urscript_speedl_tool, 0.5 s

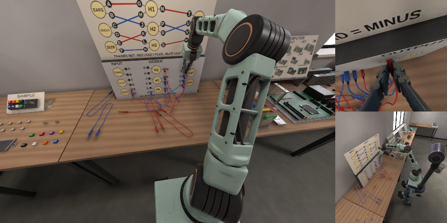R 122 365 719, -7 93 36, 99 2 16, 13. Base. Head -7 47. Camera 592, 0 73 68, 100 0 0

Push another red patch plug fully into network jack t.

speedl(in_tool([-0.017, 0.000, -0.007, 0.00, -0.05, -0.01]), a=5)
rq_move(207)
set_base([0.001, 0.000, 0.000])
set_head([0.00, 0.00])
